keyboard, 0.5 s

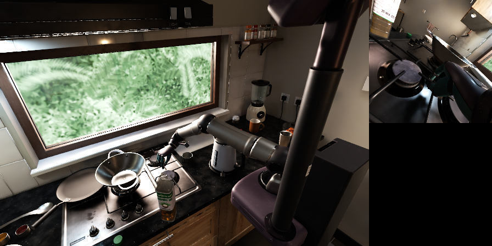R -174 757 881, -23 93 -29, -72 -36 -59, 0, tips 15 47 122, 21 53 126, 3 45 123, -12 49 121, -26 47 109. Base. Camera 790, -2 46 89, 100 5 0

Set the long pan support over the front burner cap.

> a9 f4 s6
